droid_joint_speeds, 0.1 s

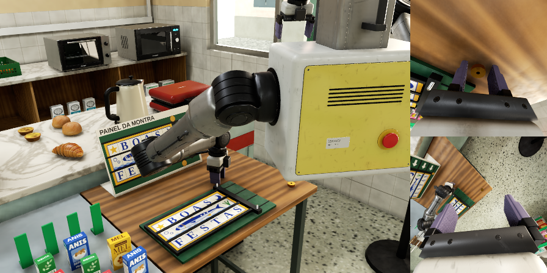R joints 113 23 -80 93 101 -104 72, 507 -60 544, 21 0 -98, 0 -100 0, 94. L joints 39 39 -63 97 52 -86 111, 471 214 17, -1 0 -100, 87 -49 -1, 42. Torso joints 424. Base. Camera -724 388 697, 92 -10 -39, -12 -99 -2

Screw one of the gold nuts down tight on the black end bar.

[0.00, 0.00, 0.00, 0.00, 0.00, 0.00, 0.00, 0.00, 0.00, 0.00, 0.00, 0.00, 0.00, 0.00, 0.00, 0.82, 0.000, 0.000, 0.000, 0.00]
